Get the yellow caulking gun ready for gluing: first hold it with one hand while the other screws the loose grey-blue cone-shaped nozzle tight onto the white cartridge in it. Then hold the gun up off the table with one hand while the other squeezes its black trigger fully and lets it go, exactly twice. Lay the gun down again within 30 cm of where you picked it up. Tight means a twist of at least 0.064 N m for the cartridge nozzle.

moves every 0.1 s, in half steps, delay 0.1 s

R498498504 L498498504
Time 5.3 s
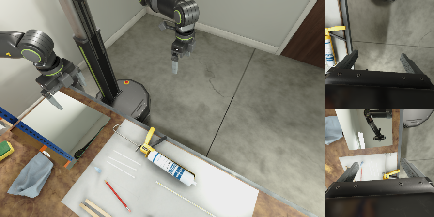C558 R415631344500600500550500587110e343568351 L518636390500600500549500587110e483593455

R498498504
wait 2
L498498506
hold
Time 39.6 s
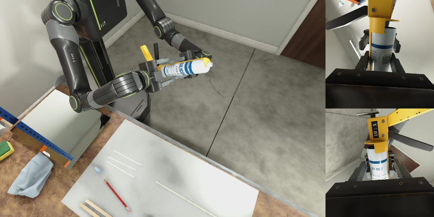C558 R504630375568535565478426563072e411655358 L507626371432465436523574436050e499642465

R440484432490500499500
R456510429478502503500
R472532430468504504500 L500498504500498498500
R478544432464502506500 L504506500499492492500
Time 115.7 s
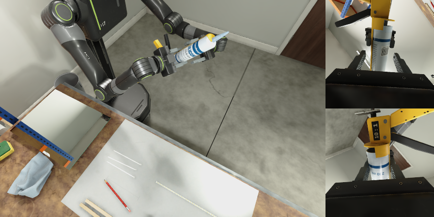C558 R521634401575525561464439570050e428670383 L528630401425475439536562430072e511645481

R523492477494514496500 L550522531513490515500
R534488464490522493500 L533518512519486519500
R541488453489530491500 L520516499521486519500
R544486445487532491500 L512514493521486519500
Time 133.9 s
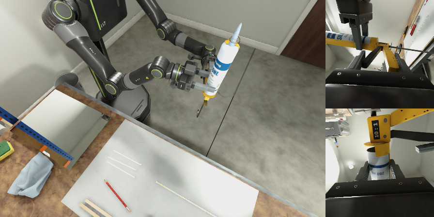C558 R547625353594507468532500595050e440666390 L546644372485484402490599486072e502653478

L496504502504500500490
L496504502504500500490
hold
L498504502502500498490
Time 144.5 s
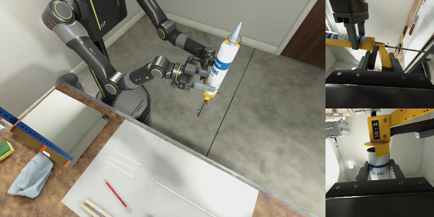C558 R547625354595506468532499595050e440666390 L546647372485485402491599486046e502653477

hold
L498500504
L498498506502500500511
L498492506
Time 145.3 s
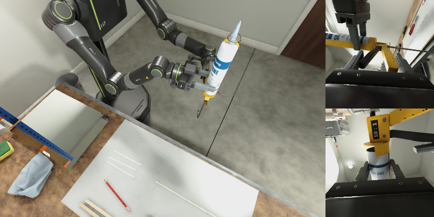C558 R547625354595506468532500595050e440666390 L546644372484486402491599487082e502652477

L499486510500500500511
L499486508
L498486506
hold
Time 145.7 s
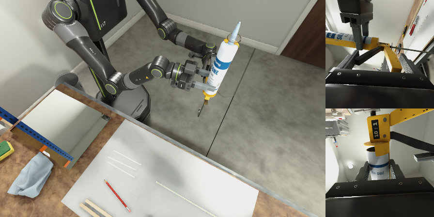C558 R547624354595506468532499595050e440665390 L547642372484487402491599488105e502652478

L497496514
L502500536
L506504559
L509508577
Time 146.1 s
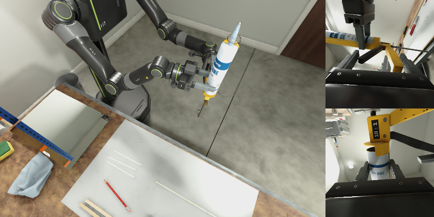C558 R547625354595506468532499595050e440666390 L547642375484486402491599488105e502655480

R498498498500502504500 L511510587
R499504486499504512500 L510510589
R498510472501504520500 L509508579
R497516458502506528500 L506506561
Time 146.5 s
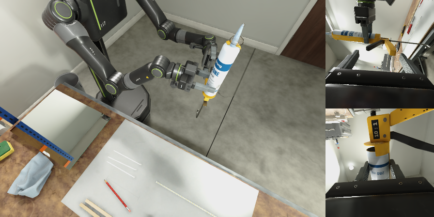C558 R547626352594511467533501594050e440664389 L550644393484487402491599488105e502663492

R495518450504510532500 L503504540
R489520449504510532500
R483522451504510532500 L498496506
R477524450504510532500 L496496502
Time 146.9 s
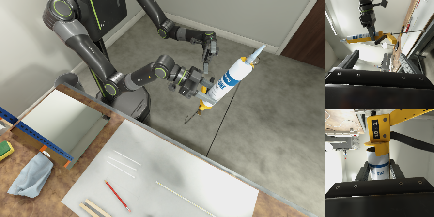C558 R547631342586534462538507592050e444656381 L552646402484486402490599488105e502666499

R471526454504510532500
R467528456506510532500
R461530455506510532500
R457534455506512532500
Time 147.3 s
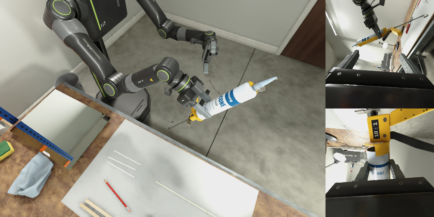C558 R541638330571556458542515590050e446649374 L551646402484486402491599488105e502666499

R451536457506512532500
R446540461508512533500
R442542462510512533500
R438544466510512531500
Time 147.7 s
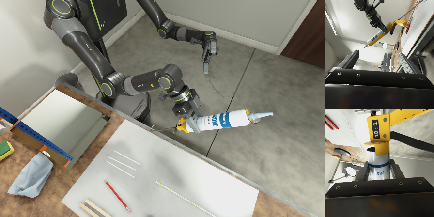C558 R530649319547577456545522586050e446643369 L551646402484486402491599488105e502666499

R434548468510512531500
R432550470510514531500
R430552473510514531500
R427554477512514531500
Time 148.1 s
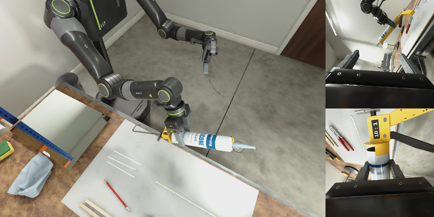C558 R518660312525588459547526584050e444641366 L551646402484486402491599488105e502666499

R425556481514514531500
R423556483514514529500
R429560487512514527500
R440568492511512523500
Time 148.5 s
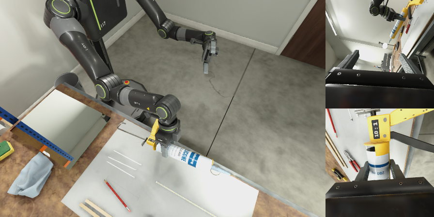C558 R499676305496595468550529582050e442640363 L551646402484486402491599488105e502666499

R456570497507508516500
R476570502503504508500
R492562505
R498546506
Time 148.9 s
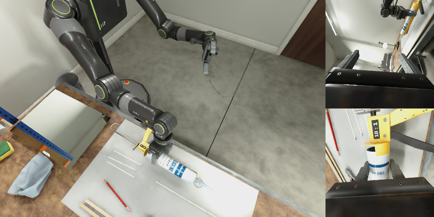C558 R492693304485595473551531580050e442642365 L551646402484486402491599488105e502666499

R498528506
R498518506
R498512506
R498506506
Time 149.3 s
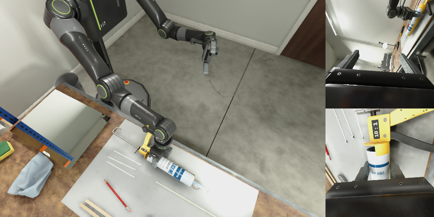C558 R492701304485595473551531580050e443641366 L551646402484486402491599488105e502666499

R498504506
hold
hold
hold
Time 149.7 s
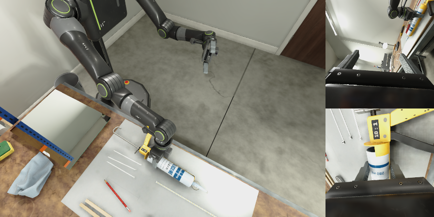C558 R492702304485595474551530581050e444641366 L551645402484486402491599488105e502666499

hold
hold
L500498502
L502498502
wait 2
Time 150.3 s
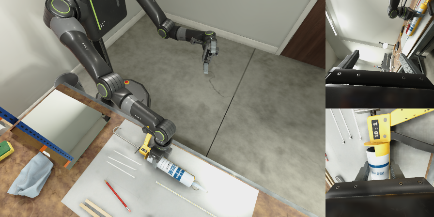C558 R492702304485595474551530581050e444641366 L552645402484486402491599488105e502666499

L498498504
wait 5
R498498506498500500518
hold
hold
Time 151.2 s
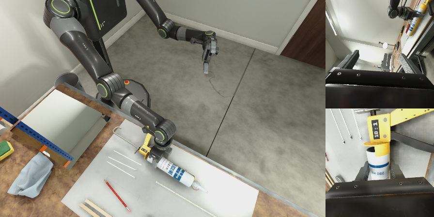C558 R492702304485595474551530581050e444641366 L552646402484486402491599488105e502666499

hold
hold
hold
R496488506
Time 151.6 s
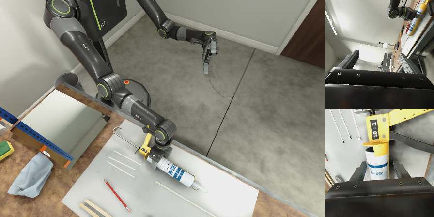C558 R492702304485595473551531580068e443641366 L552646402484486402491599488105e502666499

R499470510
R503448516
R507432522
R508424525 L500498504
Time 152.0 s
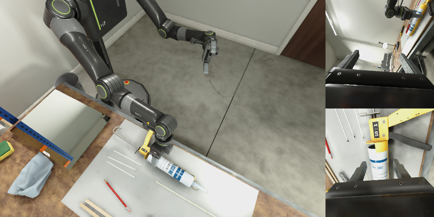C558 R493694306485595473551531580068e442643366 L551646402484486402491599488105e502666499

R510420525
R509428521
R505444516
R503464512
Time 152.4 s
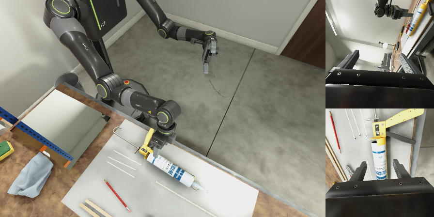C558 R496679311486595473551531580068e443642365 L552646402484486402491599488105e502666499

R501482508
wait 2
R498498502
hold
R498498502
R498498500
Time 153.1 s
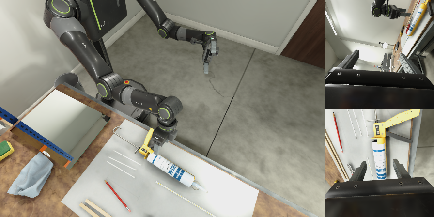C558 R496676311485595473551531580068e444640365 L552646402484486402491599488105e502666499

hold
hold
hold
hold
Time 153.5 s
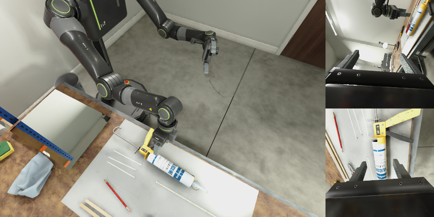C558 R496676311485595473551531580068e444640365 L552646402484486402491599488105e502666499

hold
hold
hold
hold
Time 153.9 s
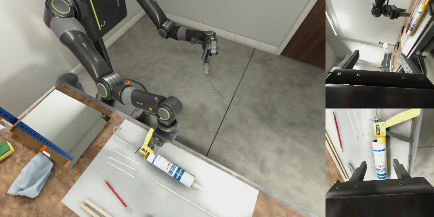C558 R496676311485595473551531580068e444640365 L552646402484486402491599488105e502666499

hold
